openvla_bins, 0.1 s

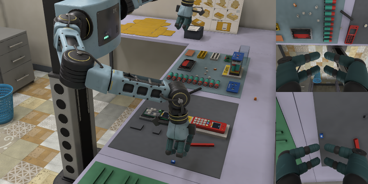R 140 206 976, 10 90 43, 45 -42 78, 8, tips 19 -12 109, 19 12 109, -19 12 109, -19 -12 109. L 222 -308 1499, -11 85 51, -39 44 -81, 7, tips 19 12 109, 19 -12 109, -19 -12 109, -19 12 109. Base. Camera 1492, 0 -88 -48

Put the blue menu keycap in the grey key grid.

128 128 128 128 128 128 19 128 128 128 128 128 128 128 128 128 128 128 128 128 128 128 128 128 128 17 128 128 128 128 128 128 128 128 128 128 128 128 128 128 128
